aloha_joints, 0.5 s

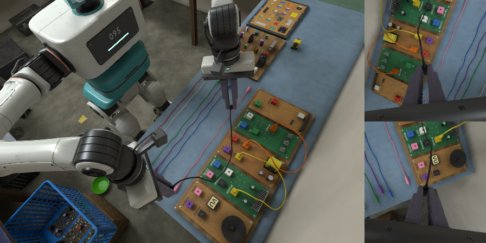R joints 121 49 -109 86 -76 80 -26, 567 -282 216, 28 8 -96, 85 -49 20, 10. L joints 115 15 -102 74 -76 79 -6, 574 37 216, 26 -9 -96, -87 -45 -19, 10. Torso joints 296. Base. Camera 681 -287 745, -34 32 -89, 81 58 -10
[2.005, 0.260, -1.775, 1.291, -1.318, 1.384, -0.105, 0.08, 2.106, 0.847, -1.903, 1.507, -1.325, 1.397, -0.451, 0.08, 0.296, 0.000, 0.000, 0.000]

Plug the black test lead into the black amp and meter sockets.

[1.950, 0.152, -1.735, 1.188, -1.410, 1.099, 0.144, 0.00, 2.016, 0.936, -1.818, 1.437, -1.273, 1.156, -0.405, 0.00, 0.296, 0.000, 0.000, 0.000]
